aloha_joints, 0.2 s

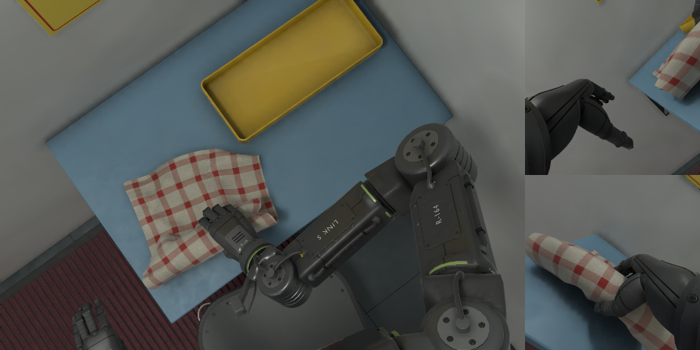R joints 51 27 -115 121 -16 -77 108, 336 23 62, 18 23 -96, 94 26 24, 48, tips 16 8 104, 17 71 105, 3 68 105, -10 65 102, -24 65 92. L joints -36 65 -43 136 -62 -68 104, 268 253 91, 45 8 -89, -89 -8 -46, 74, tips 13 5 105, 18 -80 107, 3 -83 105, -11 -83 102, -23 -82 89. Torso joints 872. Base. Camera 257 -40 1296, 12 -4 -99, -40 -92 -1
[-0.622, 1.128, -0.751, 2.371, -1.081, -1.178, 1.812, 0.92, 0.013, 0.005, 0.105, 0.018, -0.080, 0.107, 0.003, -0.083, 0.105, -0.011, -0.083, 0.102, -0.023, -0.082, 0.089, 0.894, 0.469, -2.000, 2.107, -0.277, -1.340, 1.878, 0.60, 0.016, 0.008, 0.104, 0.017, 0.071, 0.105, 0.003, 0.068, 0.105, -0.010, 0.065, 0.102, -0.024, 0.065, 0.092, 0.872, 0.000, 0.000, 0.000]

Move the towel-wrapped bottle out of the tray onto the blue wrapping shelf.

[-0.622, 1.127, -0.752, 2.369, -1.083, -1.177, 1.812, 0.92, 0.013, 0.005, 0.104, 0.017, -0.083, 0.106, 0.004, -0.083, 0.105, -0.011, -0.083, 0.103, -0.024, -0.082, 0.089, 0.867, 0.454, -1.929, 2.072, -0.120, -1.346, 1.882, 0.42, 0.017, 0.052, 0.089, 0.017, 0.045, 0.100, 0.004, 0.055, 0.102, -0.010, 0.061, 0.101, -0.023, 0.063, 0.092, 0.872, 0.000, 0.000, 0.000]
